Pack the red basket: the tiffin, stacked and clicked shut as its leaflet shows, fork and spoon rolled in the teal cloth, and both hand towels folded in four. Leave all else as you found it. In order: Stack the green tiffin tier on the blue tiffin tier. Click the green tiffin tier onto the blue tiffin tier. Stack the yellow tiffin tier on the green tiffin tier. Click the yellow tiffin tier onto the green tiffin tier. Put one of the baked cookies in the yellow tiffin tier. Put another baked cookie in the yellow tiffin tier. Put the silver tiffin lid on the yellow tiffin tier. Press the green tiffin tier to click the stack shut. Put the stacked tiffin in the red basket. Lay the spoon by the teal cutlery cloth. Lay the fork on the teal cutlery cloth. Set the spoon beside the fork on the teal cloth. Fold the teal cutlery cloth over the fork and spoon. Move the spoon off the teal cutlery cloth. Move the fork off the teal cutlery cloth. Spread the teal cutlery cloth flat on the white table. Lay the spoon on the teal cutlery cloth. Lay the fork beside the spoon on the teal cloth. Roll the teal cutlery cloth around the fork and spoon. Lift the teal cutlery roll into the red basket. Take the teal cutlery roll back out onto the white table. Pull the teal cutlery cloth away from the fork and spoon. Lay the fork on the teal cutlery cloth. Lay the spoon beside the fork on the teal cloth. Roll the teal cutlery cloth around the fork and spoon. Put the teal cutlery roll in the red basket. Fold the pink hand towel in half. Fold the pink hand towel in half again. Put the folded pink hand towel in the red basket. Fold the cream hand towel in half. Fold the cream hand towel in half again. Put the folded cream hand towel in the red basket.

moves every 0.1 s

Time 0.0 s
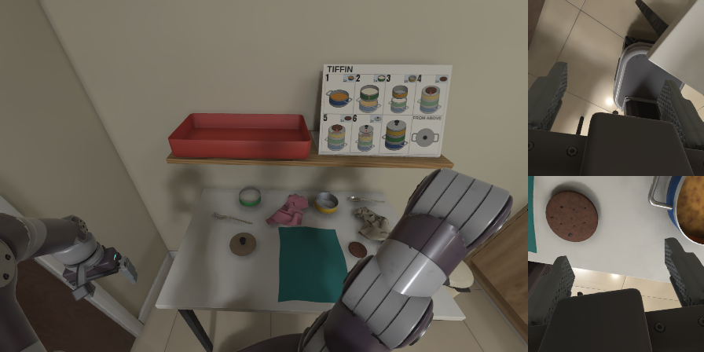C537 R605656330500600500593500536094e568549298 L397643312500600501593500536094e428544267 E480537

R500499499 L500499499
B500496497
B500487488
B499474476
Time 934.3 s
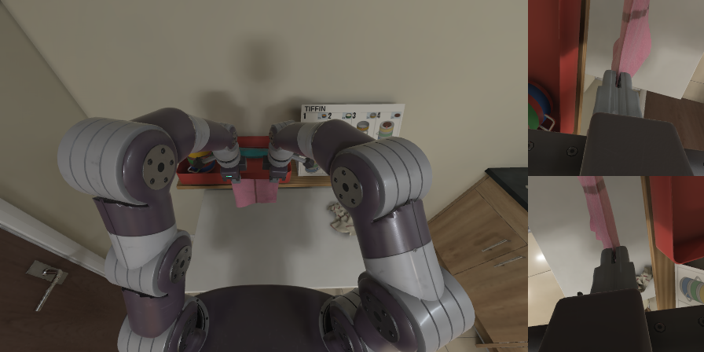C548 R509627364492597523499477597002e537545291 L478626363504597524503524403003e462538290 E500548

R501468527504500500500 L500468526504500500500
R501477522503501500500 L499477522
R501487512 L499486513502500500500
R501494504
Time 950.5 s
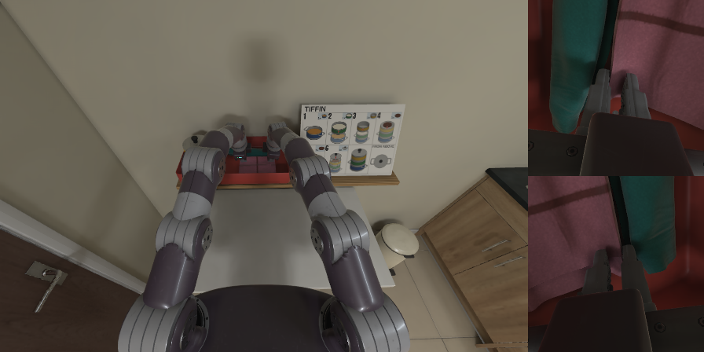C548 R507659421490592538500462592015e530591333 L477657421505592539503539408015e466583332 E500548

R501494496 L500495497
R500489495 L500490495
R500484494500500500503 L501484494500500500503
R500478491 L501478492
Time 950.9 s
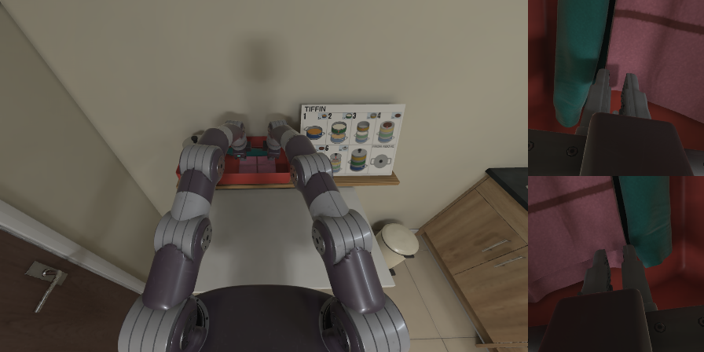C548 R507655420490592538500462592018e531587332 L477654419505592539503539408015e465580331 E500548

R501476489 L500475489500500500505
R501474486499500500500 L499473485499500500500
R501473482497500499503 L499472482498500500500
R502472478497500499500 L499472479497500500500
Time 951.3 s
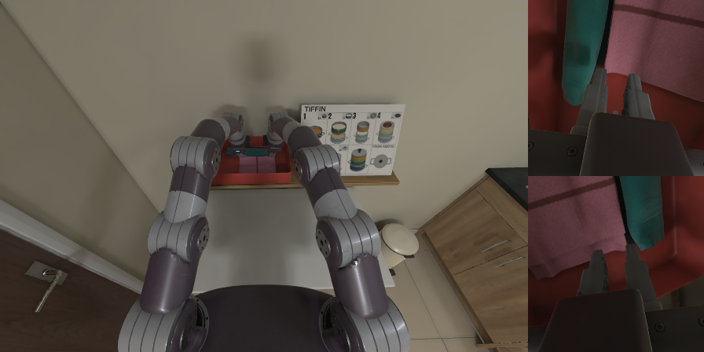C548 R508644415491593537500463593021e531577328 L477643414505592538503538407020e465571327 E500548

R503472476497500499500 L498473477497500501503
R503475474497500500500 L497476475496500501500
R504479473496500500504 L497478473496500501500
R505482472496500499500 L496482471496500500500
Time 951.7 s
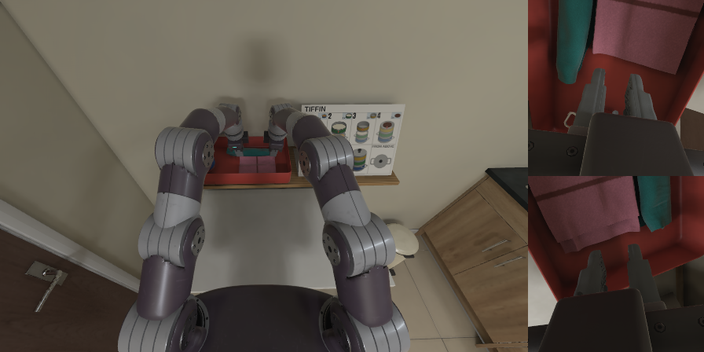C548 R509635406491594534500466594025e533565321 L476634406504594534502534406023e464560319 E500548

R505485471496500499500 L495485471496500500503
R504488474497500499500 L495488475
R504492481497500500500 L496492481498500501500
R503496489498500500500 L498496489
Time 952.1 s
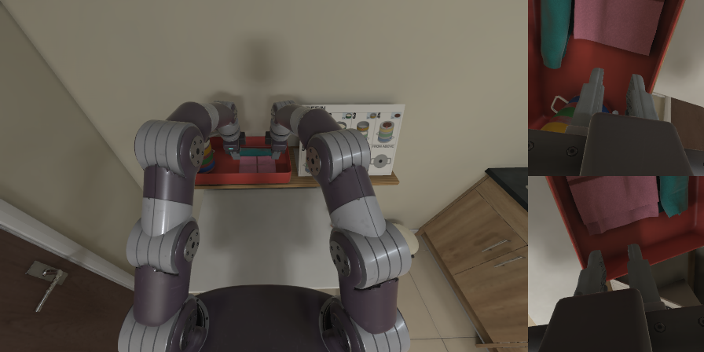C548 R511630396492595530499470595025e534558314 L475628396504595531502531405026e463553313 E500548

hold
L500500500499500500500
hold
hold
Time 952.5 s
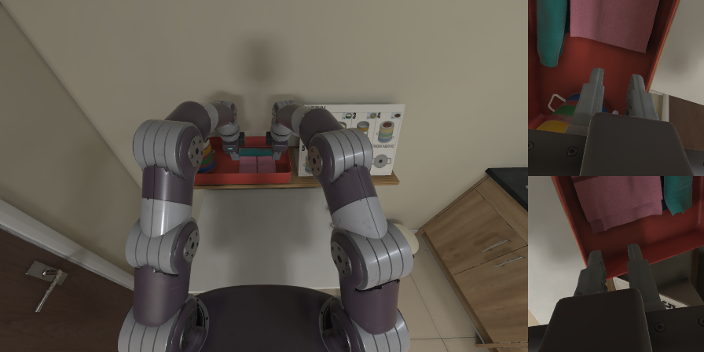C548 R511629394492596528499472596025e534557313 L474628394503596529502529404026e463552312 E500548

L500498497
hold
R500499498
hold
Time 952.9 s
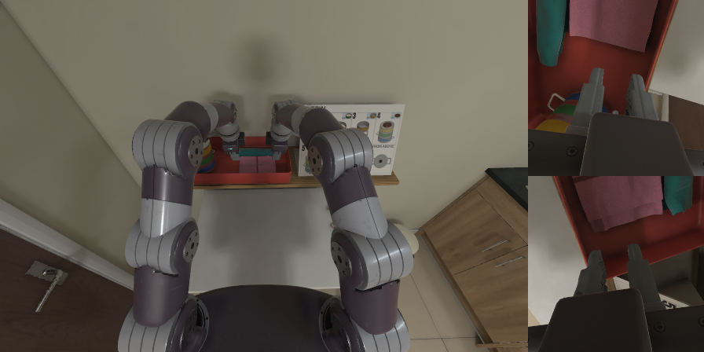C548 R511629394492596528499472596025e534557314 L474628394503596529502529404026e463552312 E500548

R500499499
hold
hold
R502499490499504500500 L500499490499497499500
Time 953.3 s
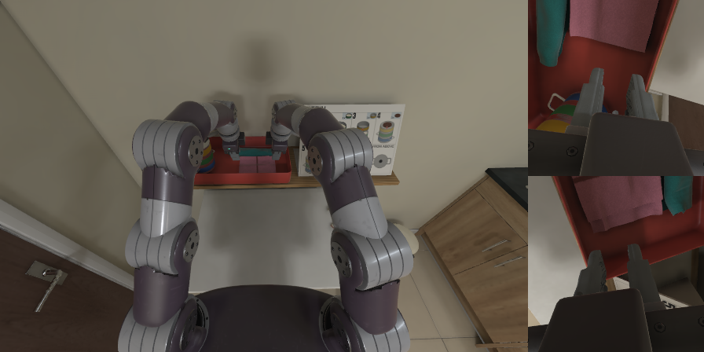C548 R511629394492596528500472596025e534557313 L474628394503596529503529404026e463552312 E500548

R505499480498508501500 L499500481498494499500
R509500469497512503500 L498501471498491498500
R513501462496516503500 L498503465497489497497
R516503462496517503500 L498505464496487497500
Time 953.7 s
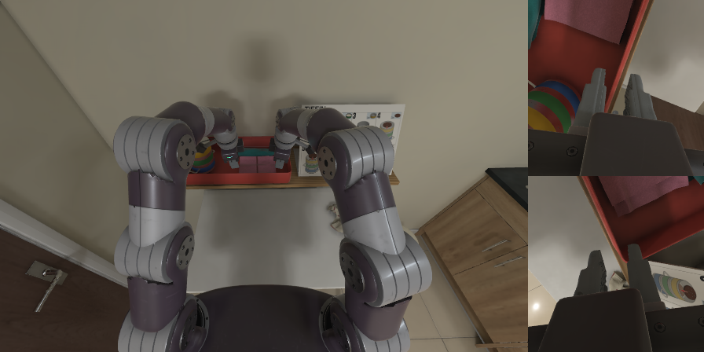C548 R516630382494597525519476595025e536551306 L474629382503596526517525405023e462547306 E500548

R518505466496518503500 L498507467495487497500
R520508471496518503500 L498510471495486497500
R522511475496518503500 L499513474496485497500
R525516476497518502500 L499518475496485497500
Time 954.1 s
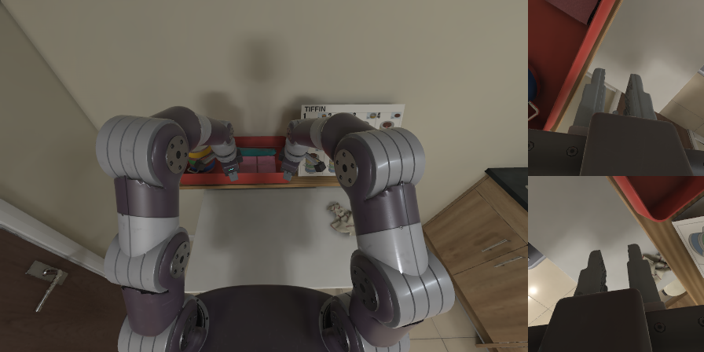C548 R523633372496597522541482589025e540546299 L473634372503598522535519408023e462543300 E500548

R528520477497518502500 L499522475496485498500
R530525478497518502500 L499525476497484498500
R532528480497518502500 L500528478497484498500
R533531482497519501500 L500530480497485497500
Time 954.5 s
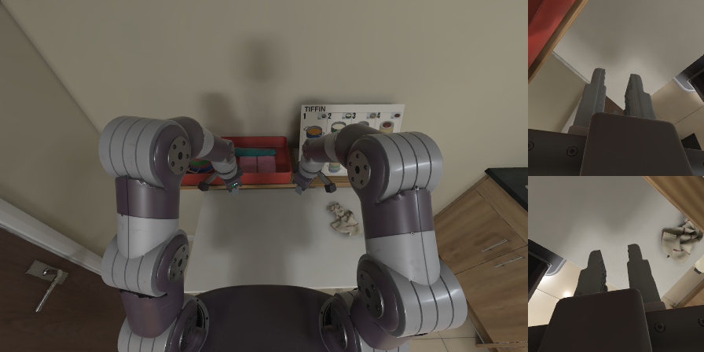C548 R537645363498598518566487574025e545546297 L473646362502599517558513420023e462544301 E500548

R533532486498519501500 L500531482497485497500
R533531490498518501500 L499529484497485497500
R533530493499518502500 L500528486497485498500
R533530495501518502500 L500528488498486498500
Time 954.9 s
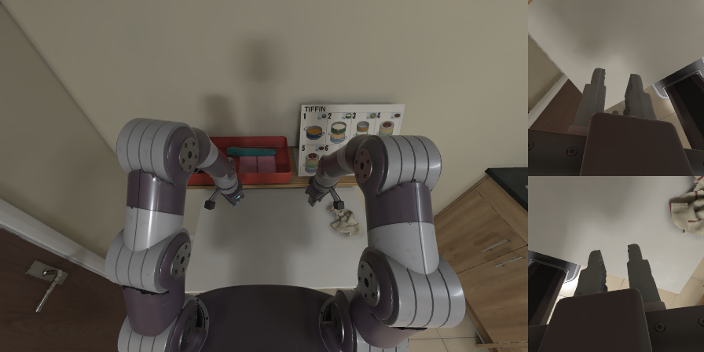C548 R551659359500599516584491553025e550551301 L473659356502599513575507434023e464547305 E500548

R533530496502518501500 L501527489498487499500
R533531498502518501500 L501527490498487499500
R534532498502519501500 L501528490498487499500
R534533499502518501500 L501528492499487499500
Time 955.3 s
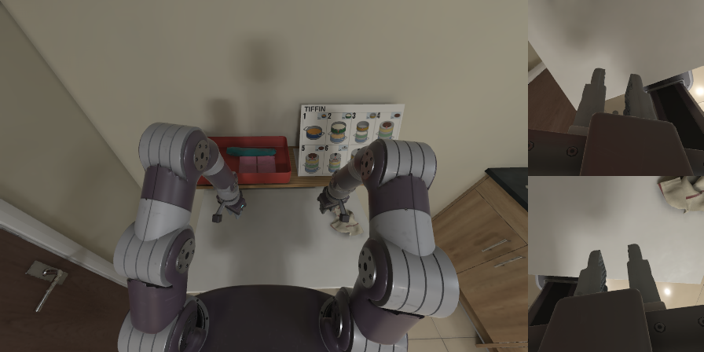C548 R563671359502598518594492532025e557558308 L473669353502599511585505447023e465553311 E500548

R534534499502518500500 L502528492499487498500
R534535499502518500500 L502529492498487498500
R533535499503518501500 L502528493498487499500
R532536500503518501500 L501528494499487499500
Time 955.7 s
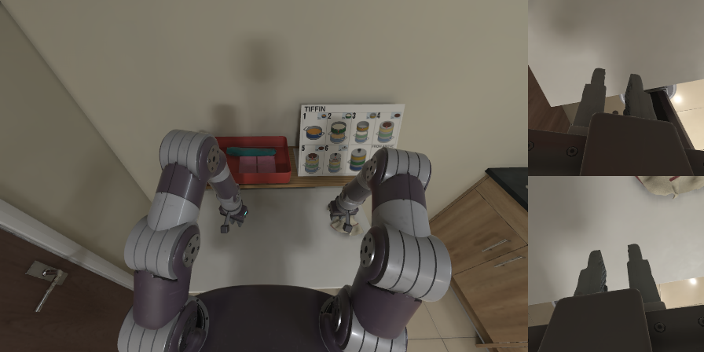C548 R579688359505598519600494503025e565569315 L474683350502600508594501466023e467561318 E500548

R531538501503518501500 L501527494499486499500
R531539503504518501500 L501527495499486499500
R531540505504518501500 L502527495500486499500
R530541507504517501500 L502527496500486499500
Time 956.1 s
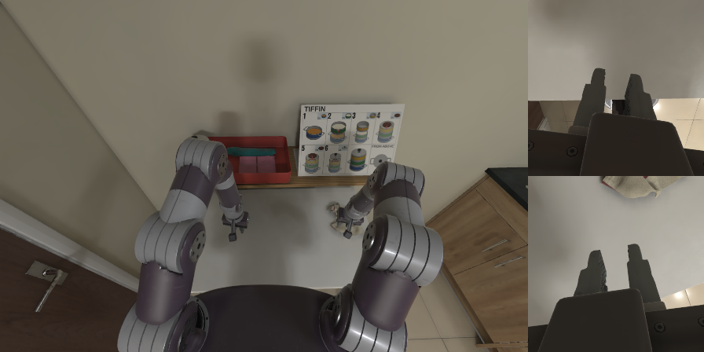C548 R592705361509597521597497476025e575584320 L475695348501600508599500487023e469571324 E500548

R529541508504516501500 L502526496499487499500
R524534507503514500500 L501521497500489499500
R517524505502510500500 L500515497500492499500
R508512502502505499500 L499508497500496499500
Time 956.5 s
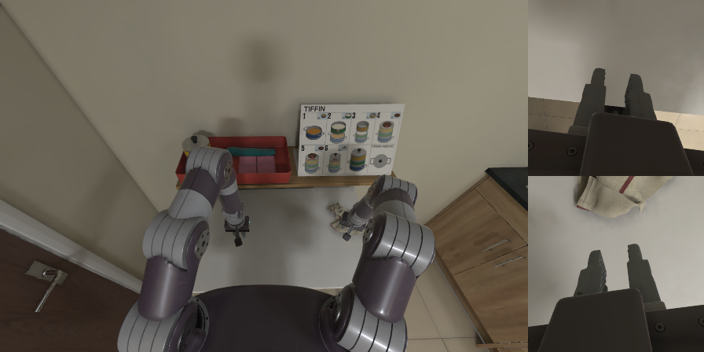C548 R601718363511597522591499459025e581599323 L475704347501600507600498501023e470579327 E500548

Le501502505
Le501500504
R500498500500500500500 L499499499500500500500
hold
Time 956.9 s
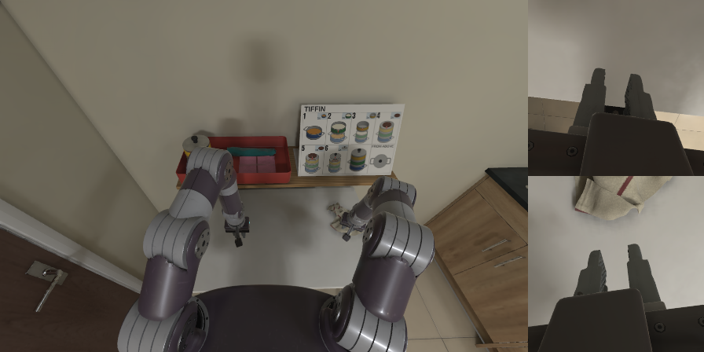C548 R601718364512597523591499459025e581600323 L475704347502600507600498501023e471580328 E500548

L500499500
hold
hold
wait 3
R498499500 L498500499
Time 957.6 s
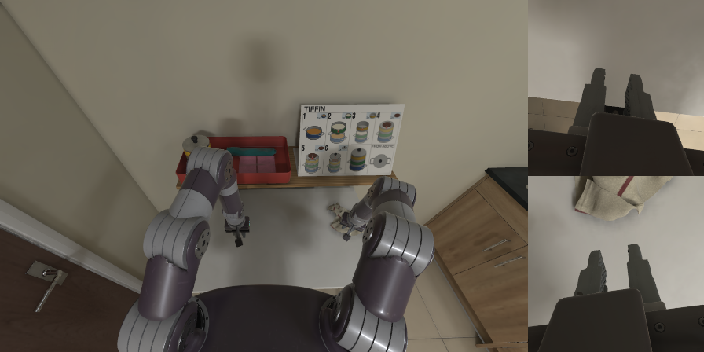C548 R601718364512597523591499459025e581600323 L476704347502600507600498501023e471580328 E500548

hold
hold
hold
R503502500
R508508502500501500503
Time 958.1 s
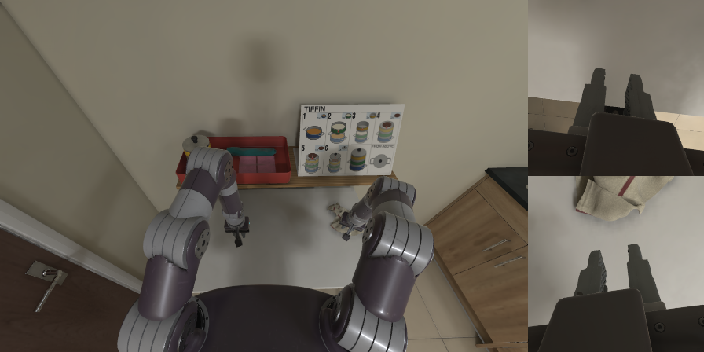C548 R602719364512597523591499459025e582601324 L475704347502600507600498501023e471580328 E500548

R513514503500502500500
R517518504500503500500
R518519505500503500500
R518519505499503500505
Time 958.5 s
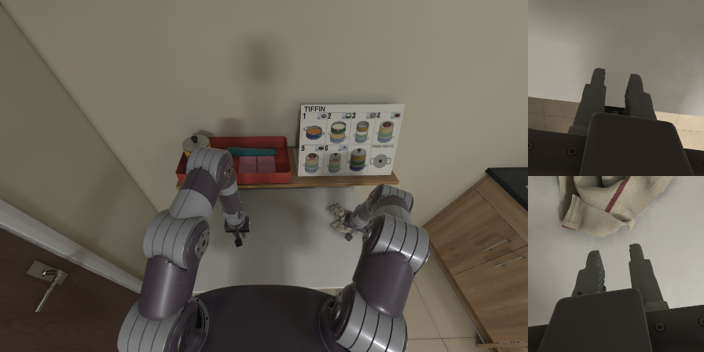C548 R608726366512597522590499456028e585610324 L475704347502600507600498501023e470580328 E500548

R518519505500503500500
R518519505500503500500
R514515504500503500500
R510510502
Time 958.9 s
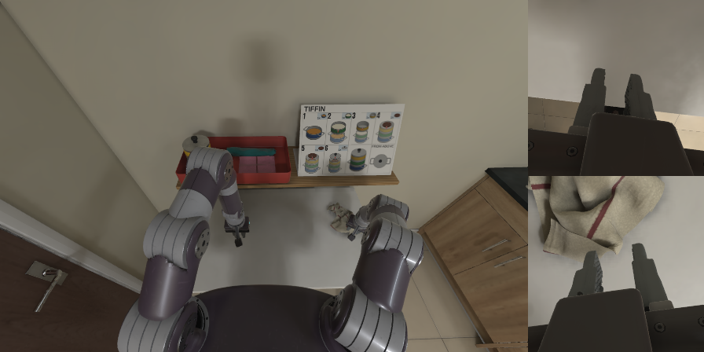C548 R615734369512597520588499452033e588621323 L475704347502600507600498501023e470580328 E500548

R505504500
R501500499
hold
hold
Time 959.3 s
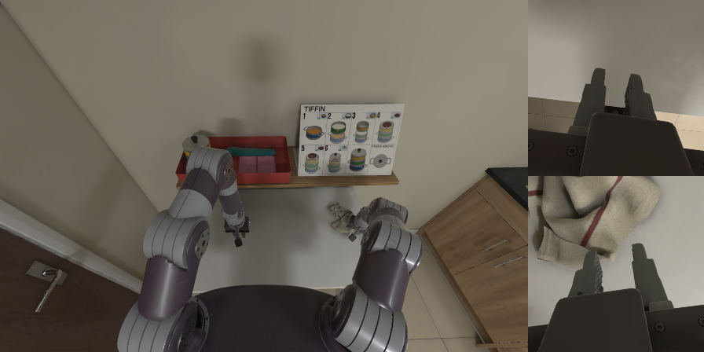C548 R617736369512597521587499451033e589623323 L475704347502600507600498501023e470580328 E500548

R506499501502498499500
R514499502503496498493
R521499504505494497500
R523501505507492497497
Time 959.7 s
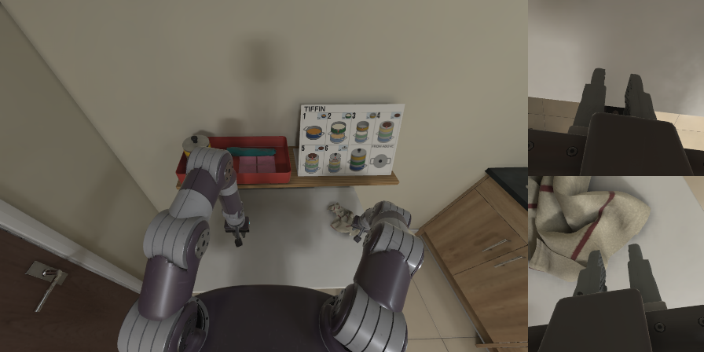C548 R623736371513595527590499457023e591625321 L475704347502600507600498501023e470580328 E500548

R522506508507491497500
R518511509505491498500
R512514508504492498500
R507512507503494499500
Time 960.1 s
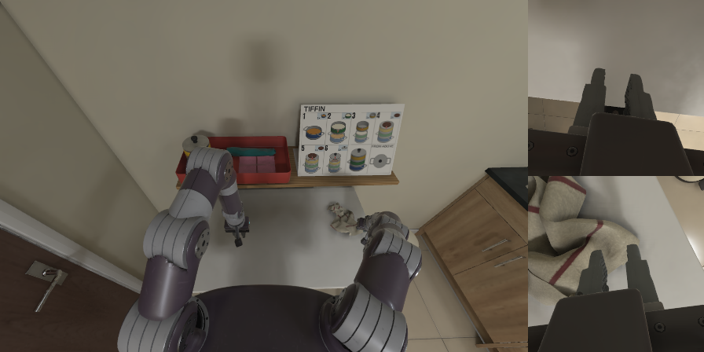C548 R630741375512593535595500469023e593636317 L475704347501600507600498501023e470580328 E500548

R503507504502497499500
hold
hold
hold
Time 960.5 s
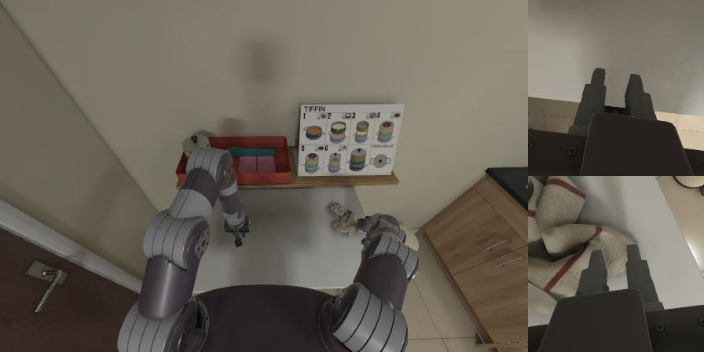C548 R631743376512593536595500470023e593641315 L475704347502600507600498501023e470580328 E500548

R495494499500499500500
R490488500
R484483502500499500500
R478483502500498501500
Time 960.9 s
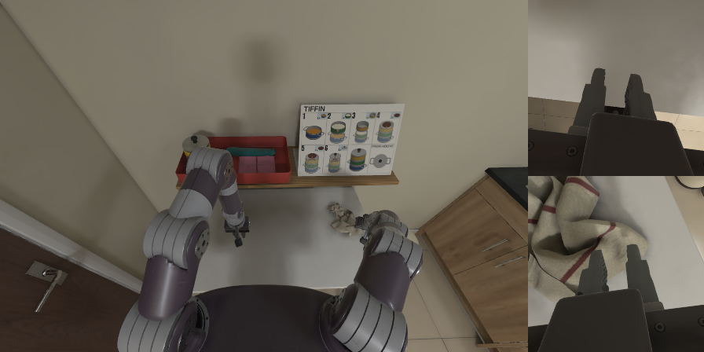C548 R626738377511593536596499472023e592635317 L475704347501600507600498501023e470580328 E500548

R474487503500497501500
R473493504500497500500
R472497506500496500500
R471499506500496500500
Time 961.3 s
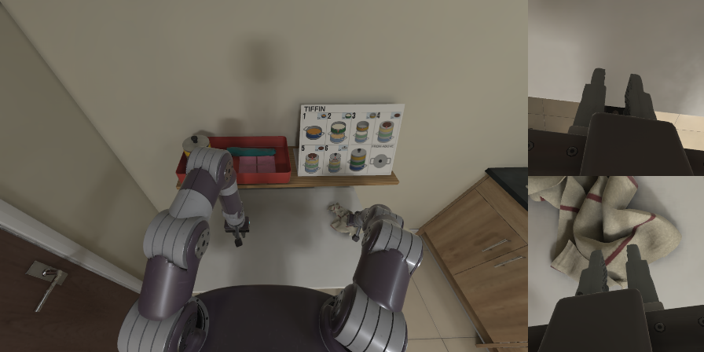C548 R615736379509593537597500476023e587629319 L475704347502600507600498501023e470580328 E500548

R472500506500496500500
R473502507500497501500
R479504507500497500500
R486507504500498500500
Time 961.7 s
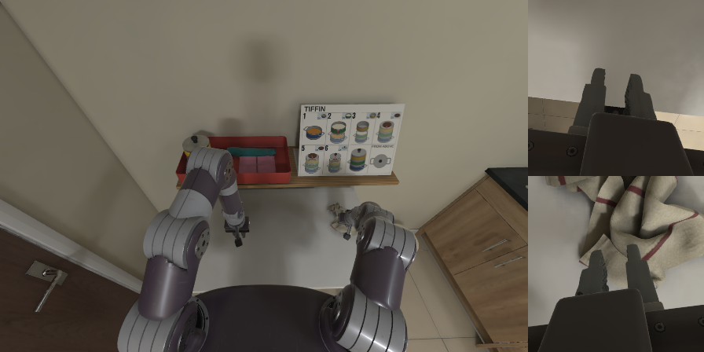C548 R605738382508593537598499481023e582629322 L475704347502600507600498501023e471580328 E500548

R492505501
hold
R499498499
hold
hold
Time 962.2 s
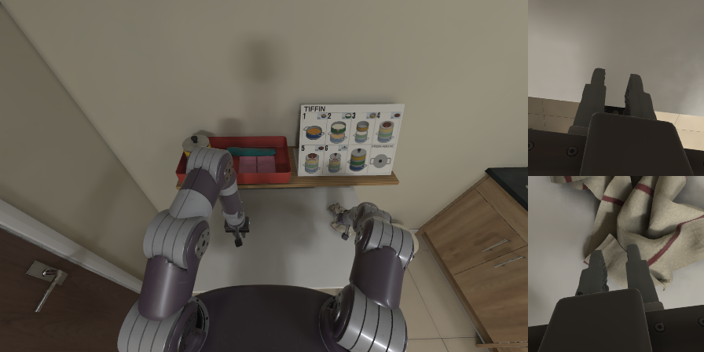C548 R604739382507593537598500481023e581631322 L475704347502600507600498501023e470580328 E500548

R499501500
R499503501500500499500
R499504500500501498500
R500504500500501498500
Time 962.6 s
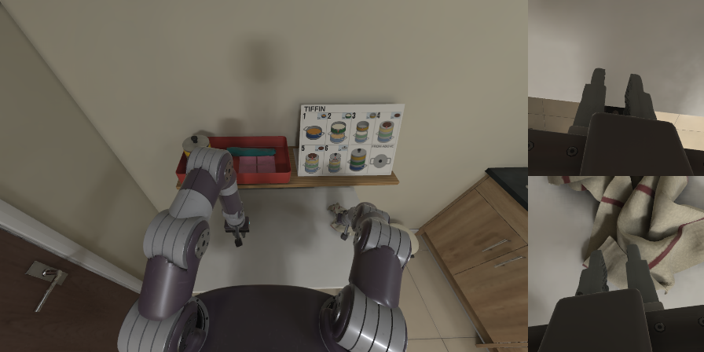C548 R604740383509593537598498480023e581632323 L475704347502600507600498501023e470580328 E500548

R499504500500501498500
R499504500500501498500
R499504499
R499504499500500498500
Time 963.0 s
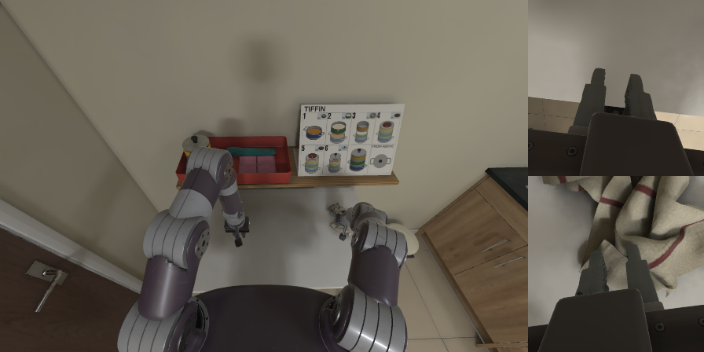C548 R604743383511593536598496479023e580633324 L475704347502600507600498501023e471580328 E500548

R499505499
R499504499
R499504499
R499504499500501499500
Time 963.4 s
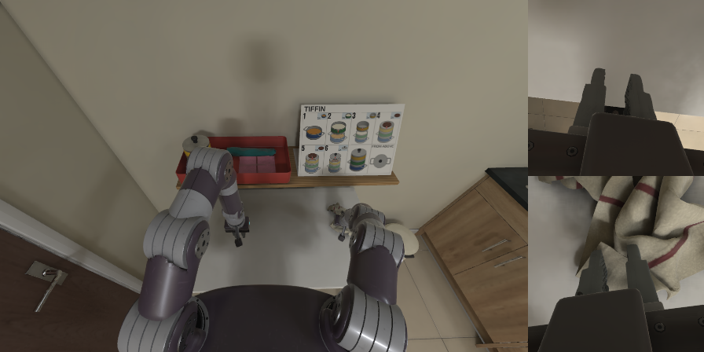C548 R604745383512593536598495479023e580635325 L475704347502600507600498501023e470580328 E500548

R499505499
R499504499
R499504499
R499503498500500499500
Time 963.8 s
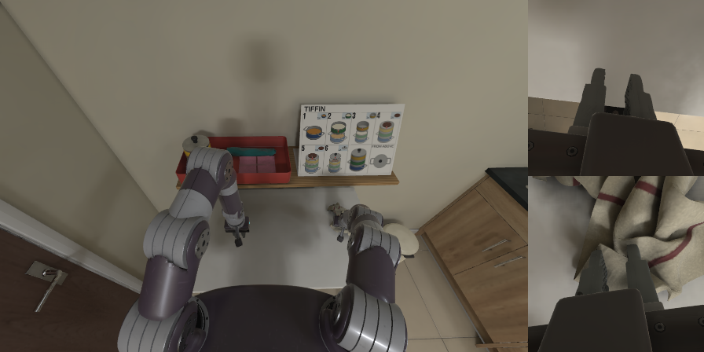C548 R604748383513593535597494478023e580638326 L475704347502600507600498501023e471580328 E500548

R500500499500500499497
R499499498500500500496
hold
R499498499500500500503
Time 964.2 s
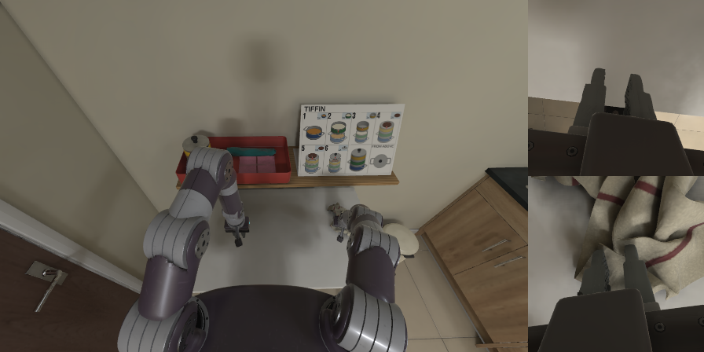C548 R604748383514592535597494478019e580638326 L475704347502600507600498501023e471580328 E500548

hold
hold
R500499498
hold
R500500499
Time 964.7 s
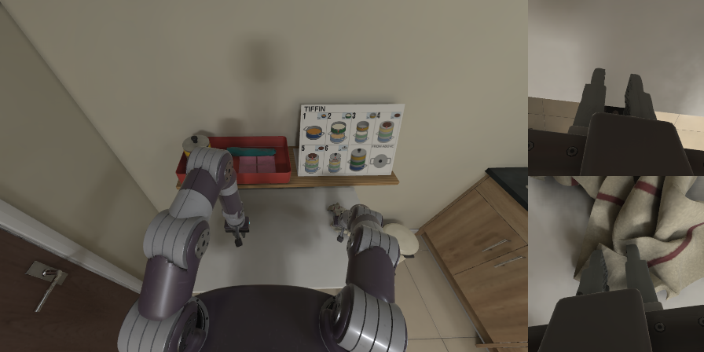C548 R604748383514593535597494478022e580638326 L475704347502600507600498501023e471580328 E500548

R499501500
R499501500
hold
R500500499
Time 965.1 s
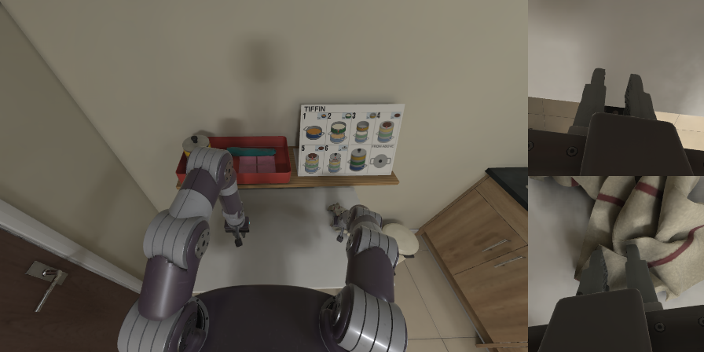C548 R604749383514593535597494478022e580639326 L475704347502600507600498501023e471580328 E500548

R500501499
R500501500500500500495
hold
R500501499
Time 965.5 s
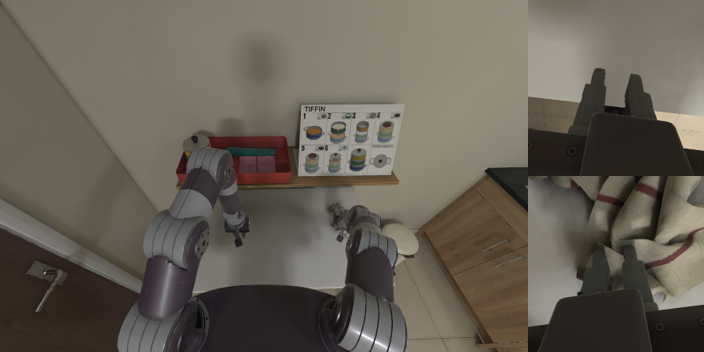C548 R605749384514593535597494478017e580640326 L475704347502600507600498501023e471580328 E500548

hold
R499501499500500500496
hold
hold
hold
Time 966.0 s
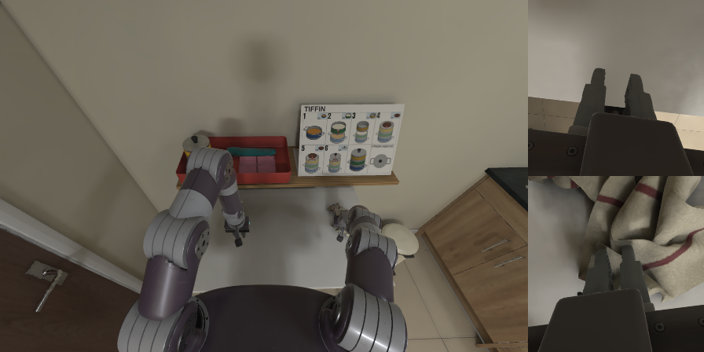C548 R605749384514593535597494478013e580640326 L475704347502600507600498501023e471580328 E500548

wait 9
R499502499
hold
R499501498
hold
hold
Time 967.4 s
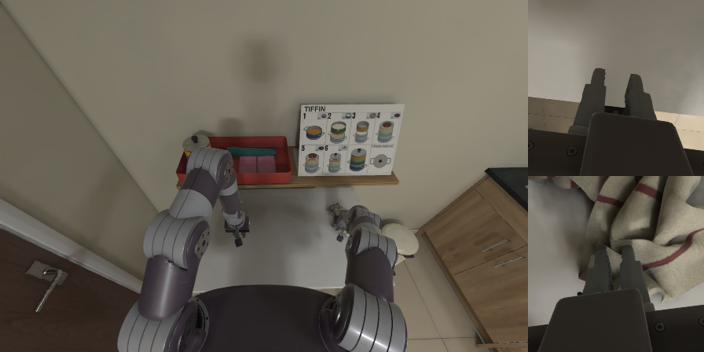C548 R605749384514593535597494478013e580640326 L475704347502600507600498501023e471580328 E500548

R499502498
hold
hold
R499501498
hold
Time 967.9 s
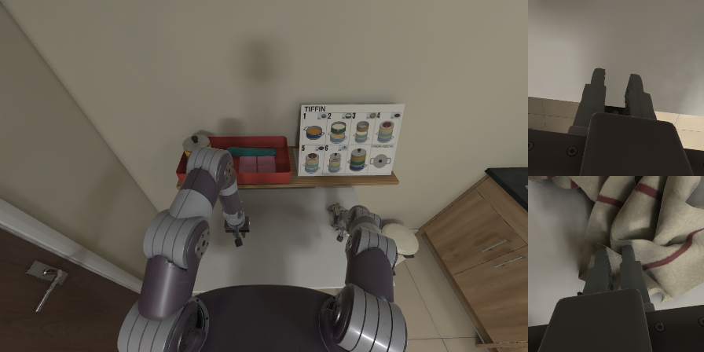C548 R605749384514593535597494478013e580640326 L475704347502600507600498501023e471580328 E500548

hold
R499502498
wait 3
R499501498
hold
hold
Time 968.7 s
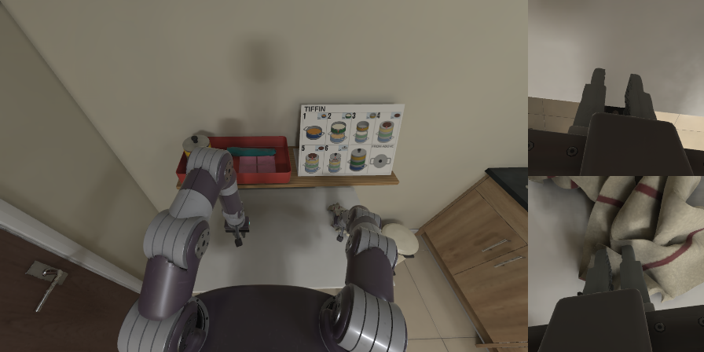C548 R605749384514593535597494478013e580640326 L475704347502600507600498501023e471580328 E500548

R499502498
hold
hold
hold
R499501498
hold
hold
R499502498
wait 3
R499501498
hold
hold
R499502498
hold
hold
R499501498
hold
R499502498500500500493
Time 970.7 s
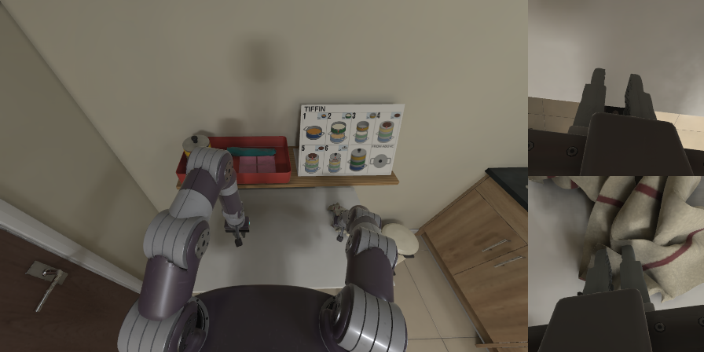C548 R605749384514593535597494478013e580640326 L475704347502600507600498501023e471580328 E500548

R499502498500500500493
R499502498500500500495
hold
R499501498
hold
